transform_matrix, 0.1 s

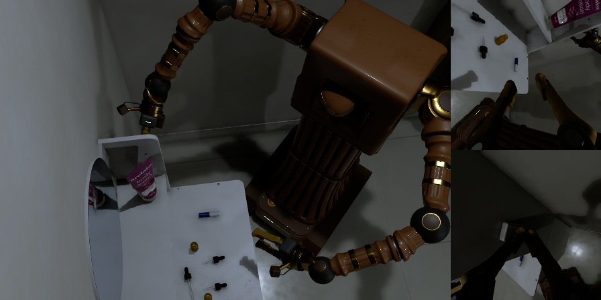R 592 -412 246, 71 18 -68, -52 -52 -68, 0. L 575 29 172, 4 -90 -44, -16 -44 88, 36. Camera 919 124 1475, -35 -24 -90, -61 80 2
right matrix: 0.477 -0.518 0.710 0.592 -0.835 -0.520 0.182 -0.412 0.275 -0.679 -0.680 0.246; gripper: 0.000
left matrix: 0.986 -0.163 0.038 0.575 -0.039 -0.443 -0.896 0.029 0.163 0.882 -0.443 0.172; gripper: 0.036

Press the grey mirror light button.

right matrix: 0.477 -0.518 0.710 0.597 -0.835 -0.520 0.181 -0.406 0.276 -0.679 -0.680 0.246
